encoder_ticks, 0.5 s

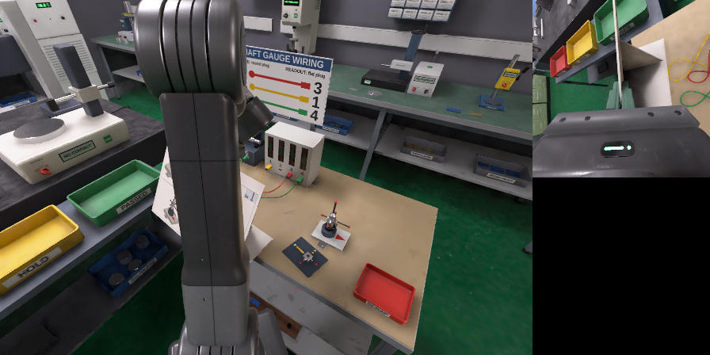R joints 18 28 83 48 73 -57, 541 -41 237, 27 65 -71, 45 -73 -51, 3. Torso joints 479. Base. Camera -88 -27 681, 73 -24 -64, -31 -95 0
2258,2362,2993,2591,2876,1404,3,479,0,0,2048

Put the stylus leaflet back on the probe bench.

2292,2418,2905,2577,2920,1410,0,479,0,0,2048
